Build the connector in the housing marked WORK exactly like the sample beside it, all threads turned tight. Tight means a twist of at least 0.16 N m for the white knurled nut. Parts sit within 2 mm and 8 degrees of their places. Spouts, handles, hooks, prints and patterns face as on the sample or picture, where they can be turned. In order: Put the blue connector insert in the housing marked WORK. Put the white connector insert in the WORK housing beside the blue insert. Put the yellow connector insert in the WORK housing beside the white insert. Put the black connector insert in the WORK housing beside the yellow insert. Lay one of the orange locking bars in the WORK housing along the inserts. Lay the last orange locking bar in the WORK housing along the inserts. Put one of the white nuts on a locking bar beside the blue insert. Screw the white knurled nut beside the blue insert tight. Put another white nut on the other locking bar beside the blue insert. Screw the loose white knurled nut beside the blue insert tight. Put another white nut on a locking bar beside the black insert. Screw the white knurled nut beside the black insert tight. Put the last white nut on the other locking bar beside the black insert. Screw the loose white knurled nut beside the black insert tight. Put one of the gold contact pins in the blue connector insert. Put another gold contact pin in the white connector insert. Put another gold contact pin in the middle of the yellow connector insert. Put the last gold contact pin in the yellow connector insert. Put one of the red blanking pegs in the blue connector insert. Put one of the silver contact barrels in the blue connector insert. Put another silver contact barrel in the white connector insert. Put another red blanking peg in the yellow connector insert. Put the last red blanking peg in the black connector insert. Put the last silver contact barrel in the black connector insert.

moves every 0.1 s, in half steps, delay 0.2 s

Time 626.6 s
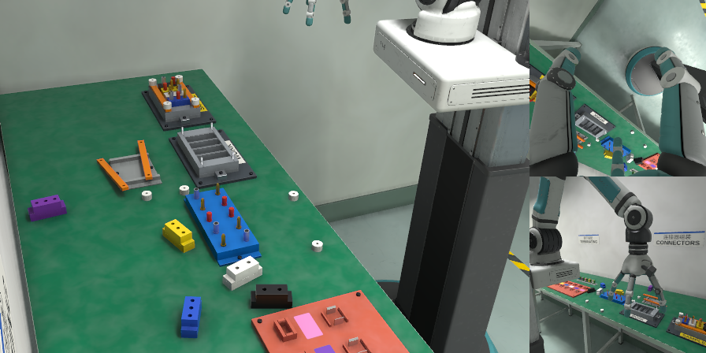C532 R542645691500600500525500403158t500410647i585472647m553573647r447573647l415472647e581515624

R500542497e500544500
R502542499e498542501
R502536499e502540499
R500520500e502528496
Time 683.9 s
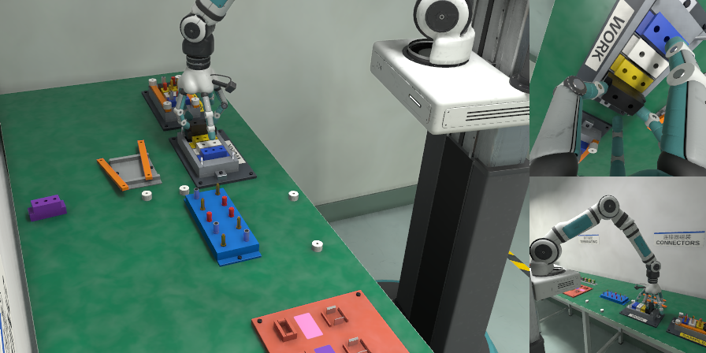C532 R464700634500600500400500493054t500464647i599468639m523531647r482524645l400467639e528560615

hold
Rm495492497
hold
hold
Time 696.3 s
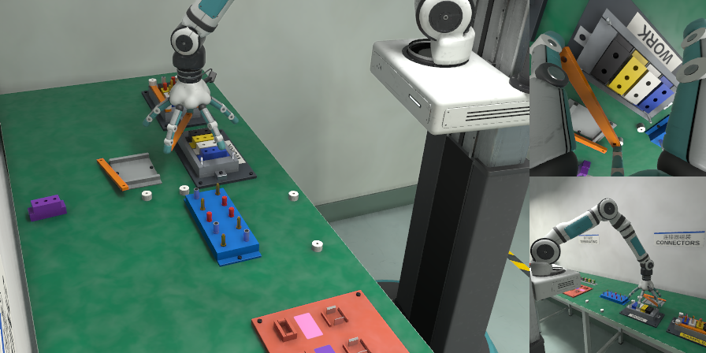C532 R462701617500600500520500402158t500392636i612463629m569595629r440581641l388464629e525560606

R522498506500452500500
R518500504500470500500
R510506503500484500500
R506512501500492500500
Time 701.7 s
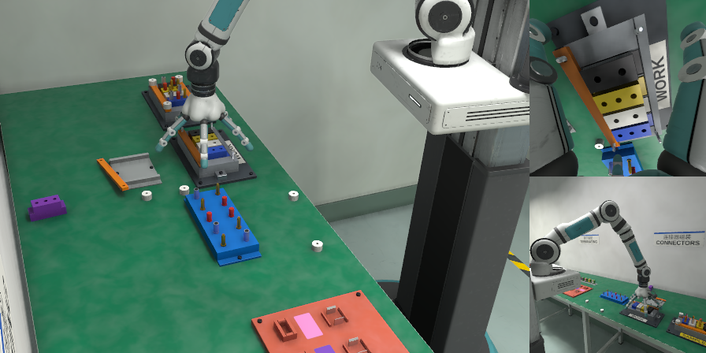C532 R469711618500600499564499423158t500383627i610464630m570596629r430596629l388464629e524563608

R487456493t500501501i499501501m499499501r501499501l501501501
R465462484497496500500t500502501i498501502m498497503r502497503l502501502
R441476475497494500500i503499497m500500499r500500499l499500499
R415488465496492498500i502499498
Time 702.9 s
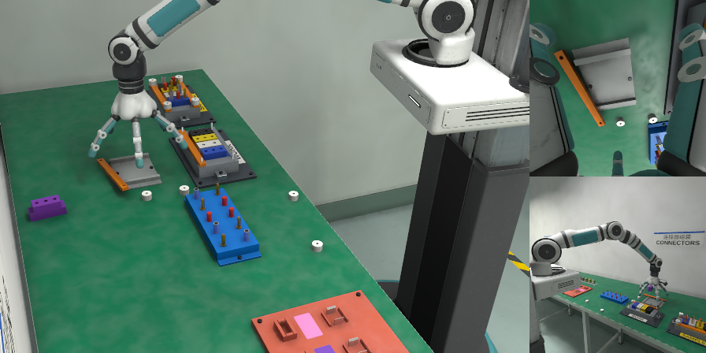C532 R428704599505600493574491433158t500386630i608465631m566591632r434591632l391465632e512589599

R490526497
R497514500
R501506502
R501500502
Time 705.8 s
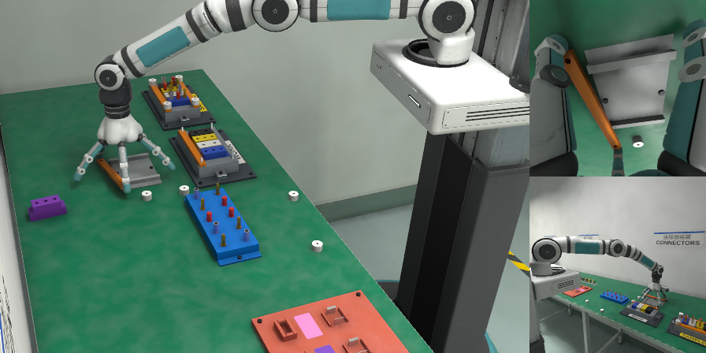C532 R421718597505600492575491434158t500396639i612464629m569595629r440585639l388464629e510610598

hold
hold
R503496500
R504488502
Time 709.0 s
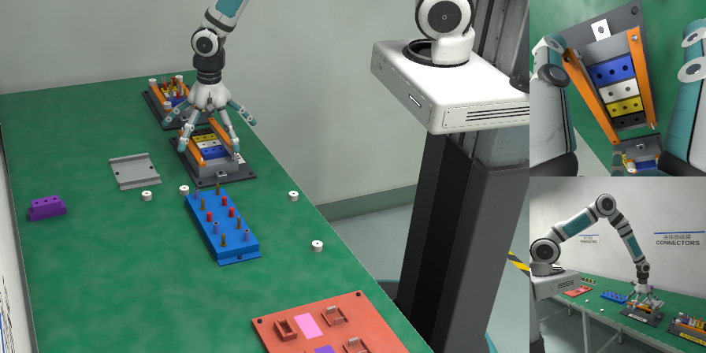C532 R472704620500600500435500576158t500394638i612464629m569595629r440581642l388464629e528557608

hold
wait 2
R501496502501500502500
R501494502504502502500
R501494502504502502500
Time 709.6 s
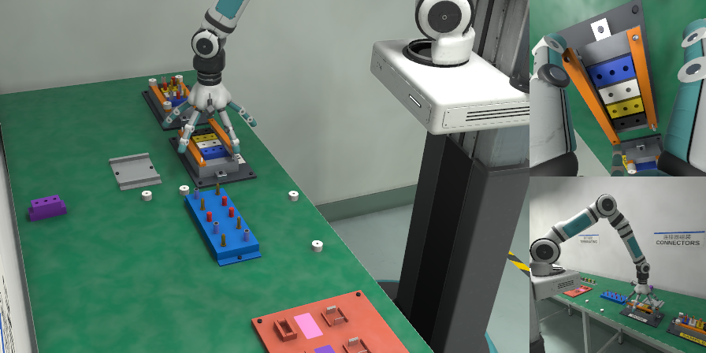C532 R472704620500600500435500576158t500394638i612464629m569595629r440581642l388464629e528557608

R501496502504500502500
hold
hold
hold
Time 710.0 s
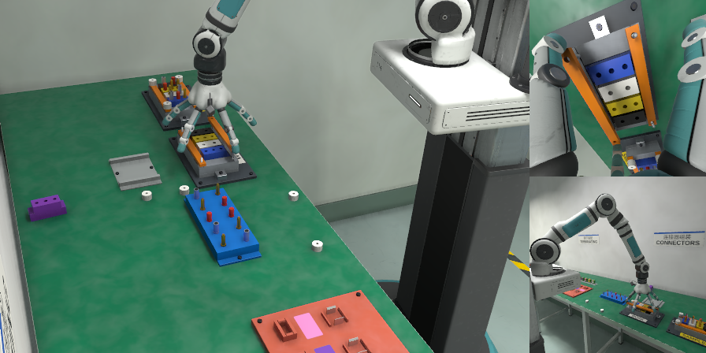C532 R472703620499600503436497577158t500394638i612464629m569595629r440581642l388464629e529556608

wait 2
R501500502
R501502502
R503506500
R503508500
R503506500
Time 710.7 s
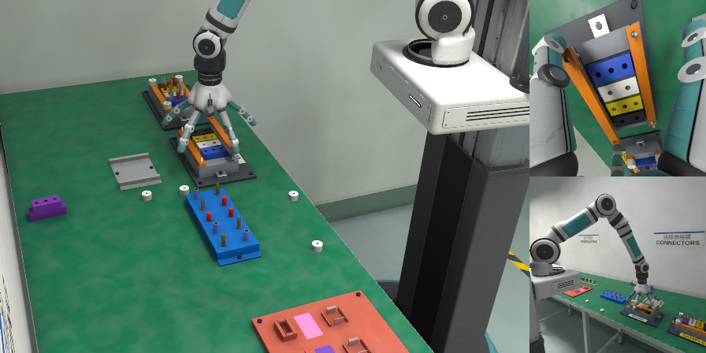C532 R472704621499600503436497576158t500394638i612464629m569595629r440581642l388464629e529556608

R500504500
hold
hold
hold
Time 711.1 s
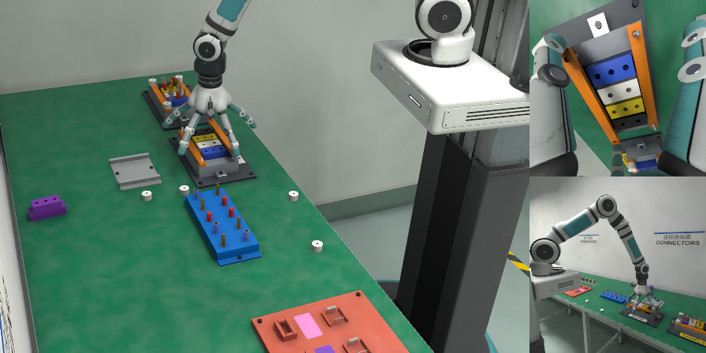C532 R472706621499600503436497577158t500394638i612464629m569595629r440581642l388464629e528558608

hold
R503498500
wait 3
R503502500
R503506500
R500512500
R500516500
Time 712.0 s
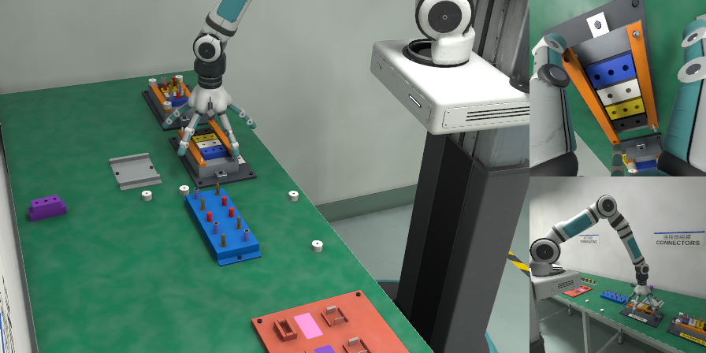C532 R472706621499600503436497576158t500394638i612464629m569595629r440581642l388464629e527558608

R503514500
R503508500
hold
hold
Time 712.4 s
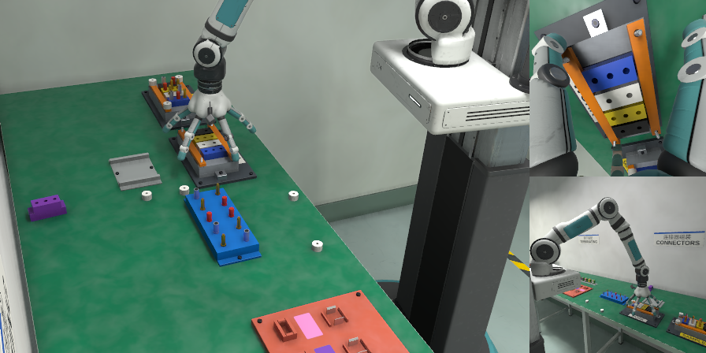C532 R472709621499600503436497577158t500394638i612464629m569595629r440581642l388464629e526560608

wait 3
Rt500503502r500501500
Rt500499500r500500501
Ri501500500m500501500r500499500
Rt500499499i501500499r500499500
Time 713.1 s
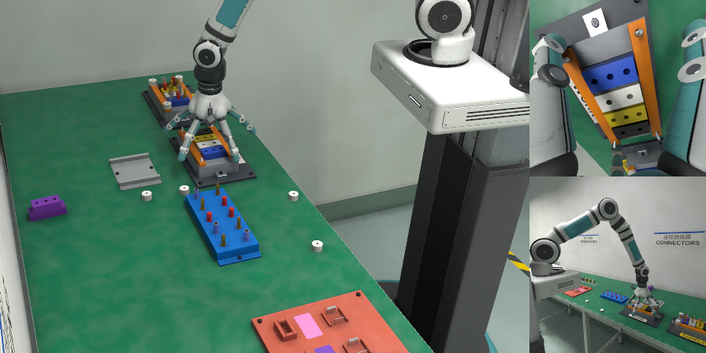C532 R472710621499600503436497577158t500395638i612464629m569595629r439583641l388464629e526560608

Rt500499499
Rt500498498r499501498
Rt500495495r496505495
R502500499500502500500t500490490r495508490
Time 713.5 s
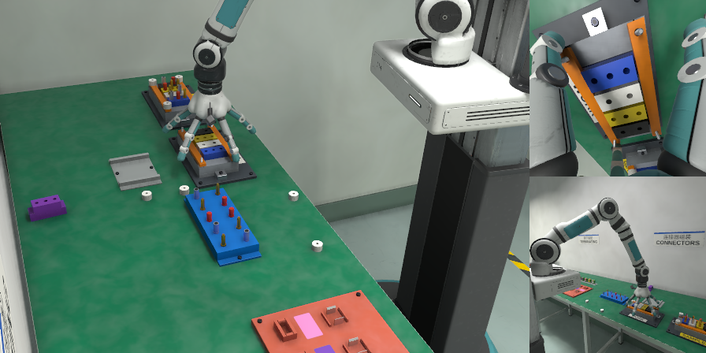C532 R472710621498600503436496576158t500392637i612464629m569596629r440582642l388464629e526560608

Rt500491491m501500499r493511485l499500499
R503498500r494510488
Rt500499498r494509491
Rr494509494
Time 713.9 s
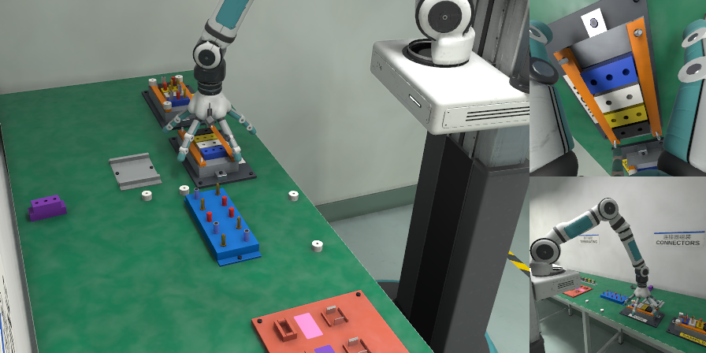C532 R472710621499600504436496577158t500383627i612464629m569596629r436588634l388464629e526561608

hold
Rt500499499
hold
R500494500
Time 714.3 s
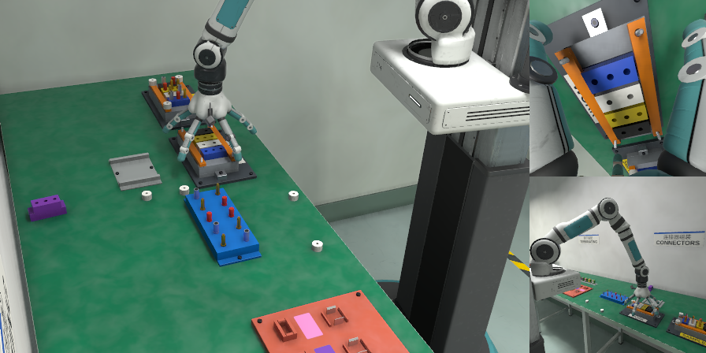C532 R472710621499600503436496577158t500384628i612464629m570596628r431596629l388464629e526560608

R500490500
R503478500
R503468500
R503462500
R502464499
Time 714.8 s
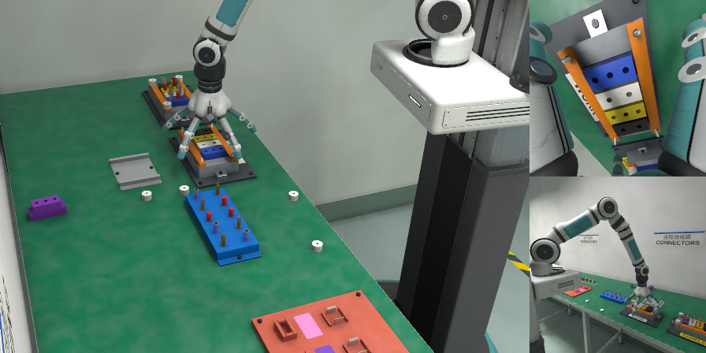C532 R472708621499600503436497577158t500384628i612464629m570596628r431596628l388464629e527559608

R502476499
R500486500
hold
hold
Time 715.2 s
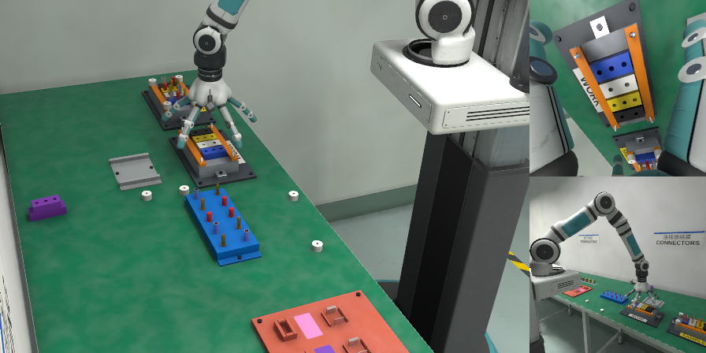C532 R472701621498600503436496577158t500384628i612464629m570596628r431596628l388464629e530554607

R503498500
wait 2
Rt500501502m498498503r502497503
Rt500509509m493491509r506491509l499499500
Rt500518515i500500501m488484514r511484514l500499501
Rt500520515i499500502m486480515r512483513l500500501
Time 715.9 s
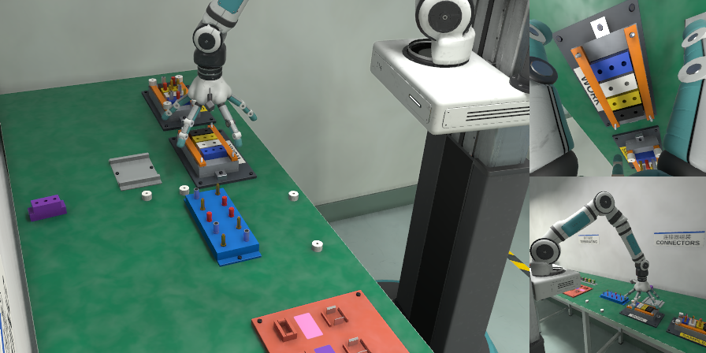C532 R472700621499600503436496577158t500384628i612464629m569595629r431595630l388464629e530554607

Rt500517511i499500501m489484511r512484511
Rt500509505i501500500
hold
Rt500502501
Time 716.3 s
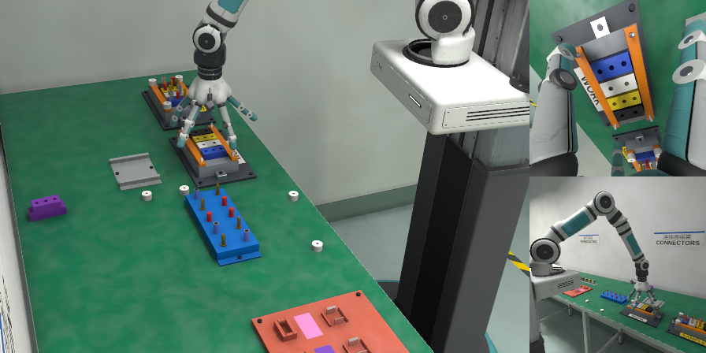C532 R472700621499600503436496577158t500406645i611464631m555576645r445576645l387464629e530554607

Rt500490494m498498500r502497500
Rt500504500m496495502r504494502
Rt500508502m488484505r511484505
Rt500530510m488484505r511484505
Rt500531508m488484504r512484504
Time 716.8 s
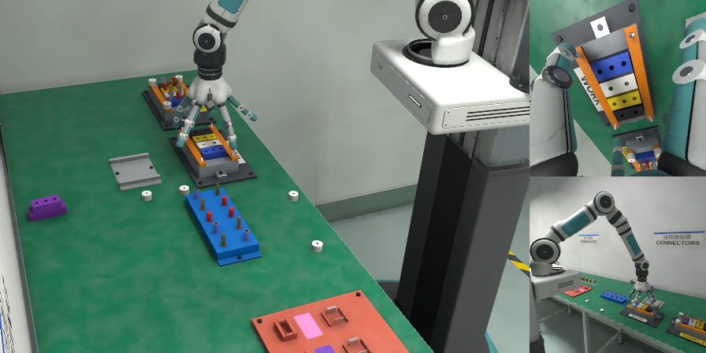C532 R472700621499600503436496577158t500404644i613464629m552571647r449570647l387464629e530554607

Rt500531505m488484502r512484502
Rt500527501m488484501r512484501
Rt500521499m488484500r512484500
Rt500517497m489484498r511484498
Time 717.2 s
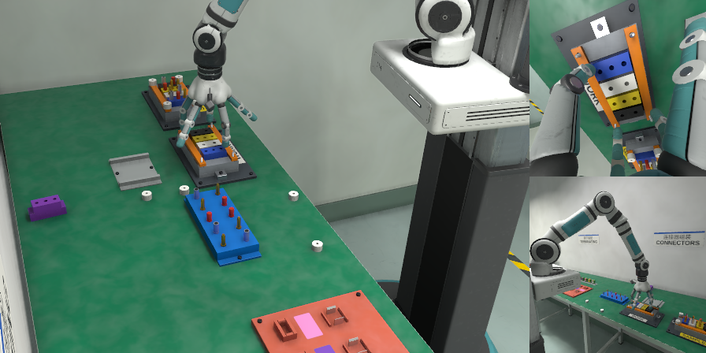C532 R472700621499600503436496577110t500439653i613464629m538552652r462552652l387464629e530554607

Rt500513495m490485497r511485497
Rt500512494m492489497r508489497
Rm494492497r506492497
Rm495494497r504494497
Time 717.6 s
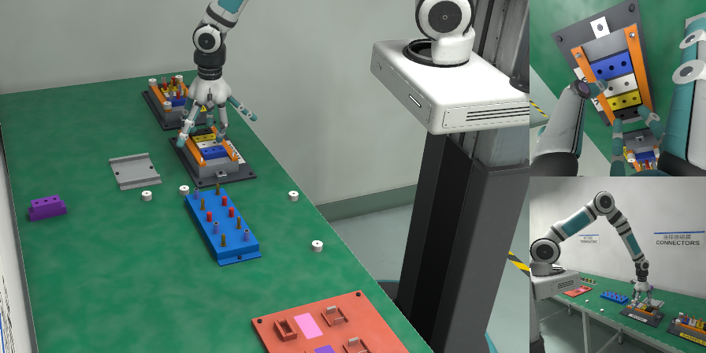C532 R472700621499600503436496577062t500464651i613464629m524533651r476533651l387464629e530554607

Rt500503499m495493497r505493497
R504494499500496500500m497496498r503496498
R509488496500492500500t500506498i498500502m495493497r505493497l501500500
R522488483500478500500t500500501i500499500m499499500r501499500l500500499
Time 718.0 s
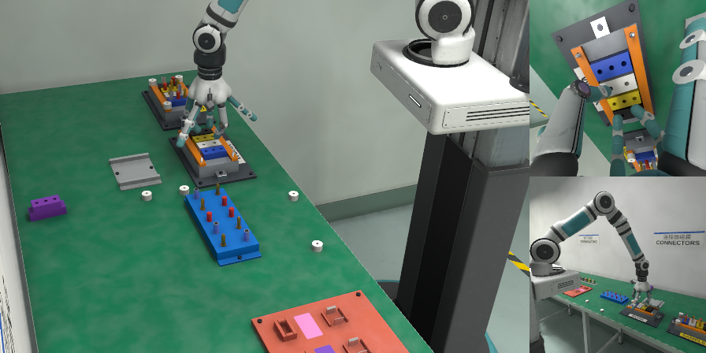C532 R472700621499600503436496577042t500471647i613464629m517524648r483524648l387464629e530554607

R537492469500460500500t500502501m499499500r501499500
R556496452500440500500t500506498i499500501m496495498r504495498l499499499
R572496440499422498500t500501500i500501500m500500501r500500501l496499497
R583498431499410498500m501501500
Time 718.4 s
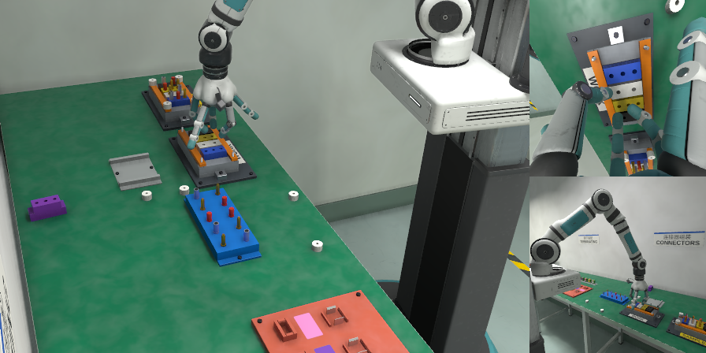C532 R476698617498600503424497565034t500474647i613463629m514520646r486520646l391465633e533550605

R586500429499406498500t500497501i501500499r498503501l497499497
R588500427498404497500i503499497m501501500
R588498427499404496500
R586502429500404497500
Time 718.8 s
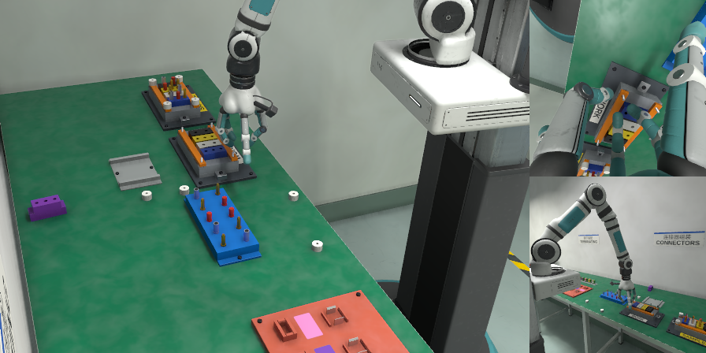C532 R493698602497600501400497505032t500475646i610465632m514520646r486519647l388464630e539543598

R582506430499408498500i502499498
R574520438499420498500
R562534450499432498500
R548542463500448497500i500500499
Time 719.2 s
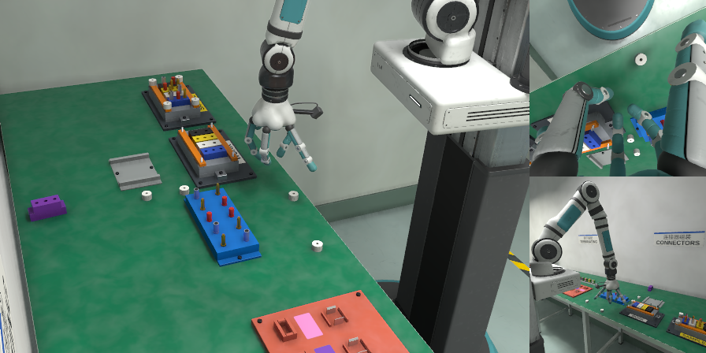C532 R512699586499600500422499437033t500475646i612464630m514520646r486520646l387463629e544539589

R533542474502464499500
R521536484500480500500
R511528494498492501500i503499497
R504516499498496501500i504499496
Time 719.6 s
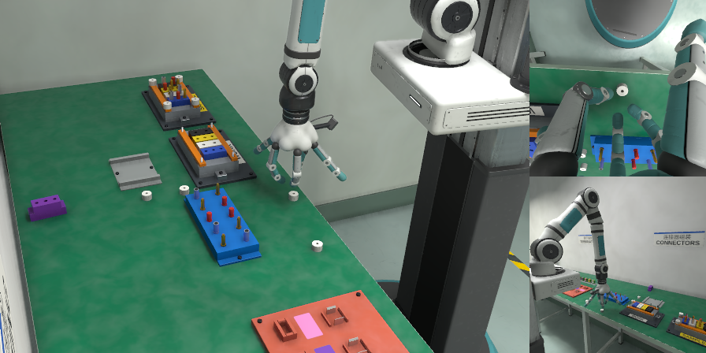C532 R523708577500600501454501411033t500475646i611464631m514520646r486520646l387463629e539544581

R502506503i504499496
R501502502i504499496
hold
hold
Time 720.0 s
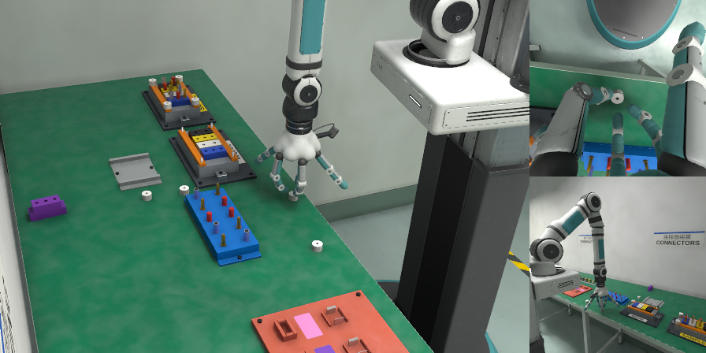C532 R524712576500600500459500409033t500475646i610465632m514520646r486520646l387463629e536548579

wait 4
R501500504
hold
hold
hold
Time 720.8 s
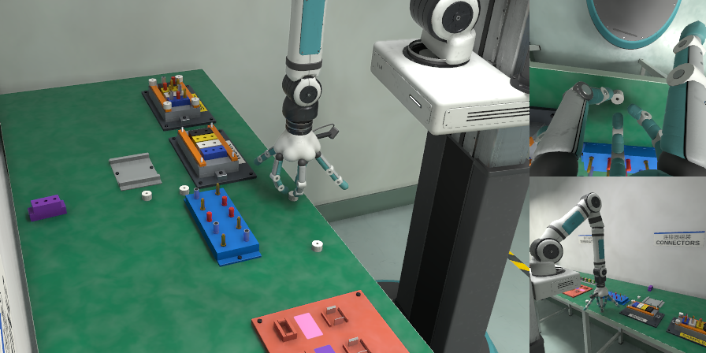C532 R524712576500600500458500409033t500475646i611464631m514520646r486520646l387463629e536548579

R502502503500502500500
R502508503
R502516503
R501520502
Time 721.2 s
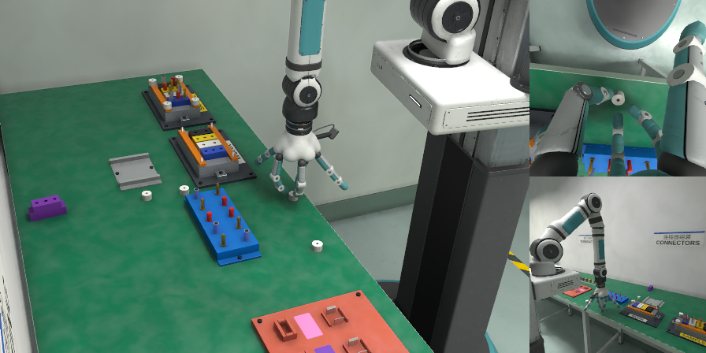C532 R524713577500600500457500409033t500475646i611464631m514520646r486520646l387463629e535549579

R501516502500500500500
R501508502
hold
R501500502
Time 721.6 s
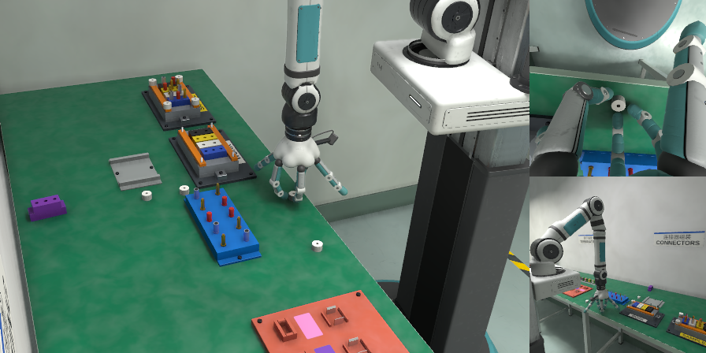C532 R524717577500600500457500410033t500475646i611464631m514520646r486520646l387463629e532552579

hold
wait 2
Rt500503500i502499498m498498500r502497500
Rt500506500m496495500r504495500
Rt500509500m495492500r506492500
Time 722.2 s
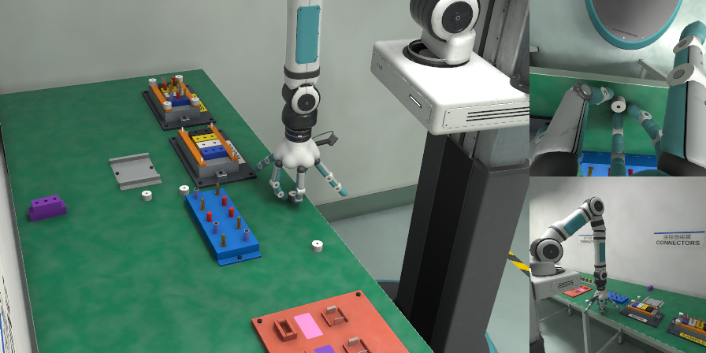C532 R524717577500600500457500410033t500475646i611464631m514520646r486520646l387463629e532553579

Rt500502500m500499500r501499500
Rt500505498i501500499m497496498r503495498l502501502
Rt500509495i498501502m495494495r505493495l506502505
Rt500512493i494502505m493491494r507491494
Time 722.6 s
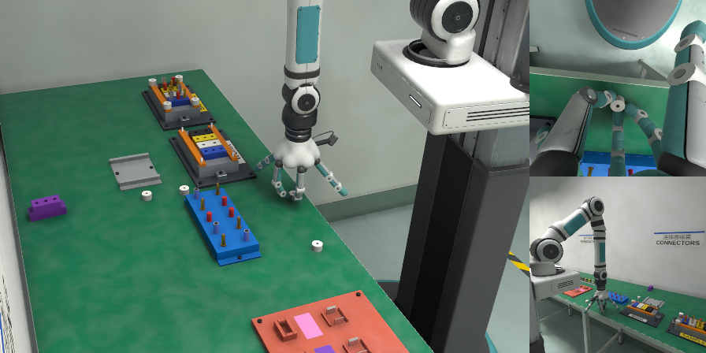C532 R524717577500600500457500410022t500481646i611464631m511515647r489515647l387463629e532553579

Rt500510494i493502506l506502505
R501496502i493502505r506491495l506502505
R501492502i494502504l506502505
R495480506500492500500i495501503l506502504
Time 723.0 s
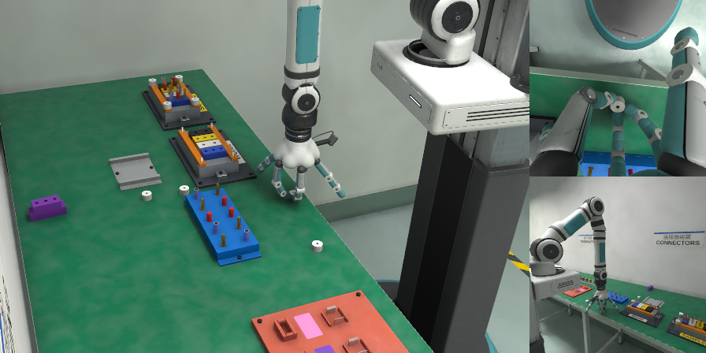C532 R524717577500600500457500410018t500484645i605466636m510514645r490514646l393466634e532553579

R487462513500482500500i494502504l506502504
R471446525500468500500i493502504l507502504
R452436539500448500500l507502504
R437440549500432500500l507502504
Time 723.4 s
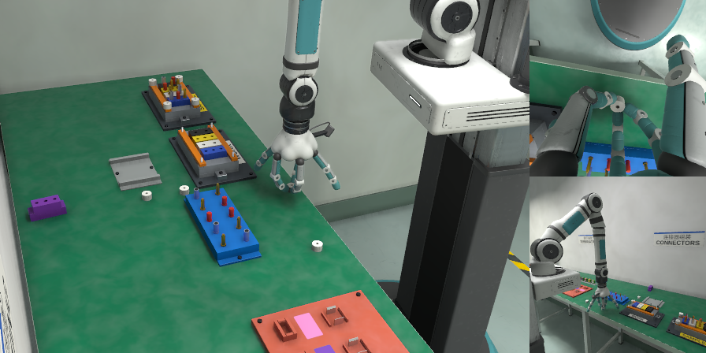C532 R522711578500600500467500406017t500484645i598468641m510514645r490514646l401468640e535549580

R431456555500424500500i496501502l506502503
R428470558500420500500
R425484557500416500500i496501502l503501501
R427494556500418500500
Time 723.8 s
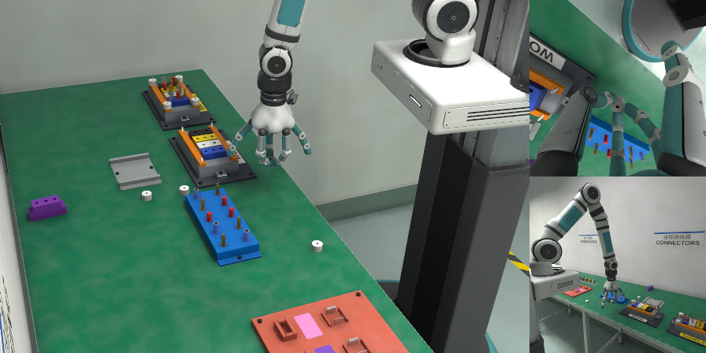C532 R508700589500600500517500402017t500484645i593470644m510514645r490514646l408470644e542541590

R436498551501428502500
R447498543501440502500
R463498531501456502500
R477500520500470500500
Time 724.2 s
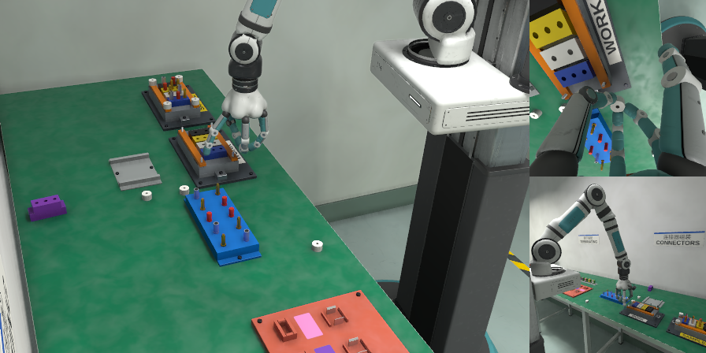C532 R492699600500600500568500427017t500484645i590470645m510514645r490514646l411471645e538544597

R489504511500484500500
R496508505501494502500
R498508501501498502500
R502504499
